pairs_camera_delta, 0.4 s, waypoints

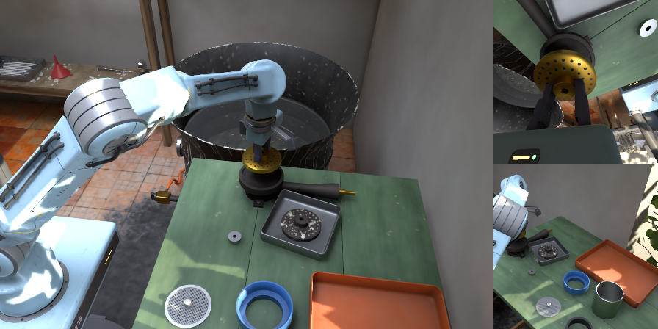R 28 -20 960, 0 74 67, -48 59 -65, 31. Camera 759, 0 -74 -67

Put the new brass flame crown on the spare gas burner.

position x=+1 y=+3 z=+3 rotation rx=+0.1 ry=+0.1 rz=-0.1 grip=-29
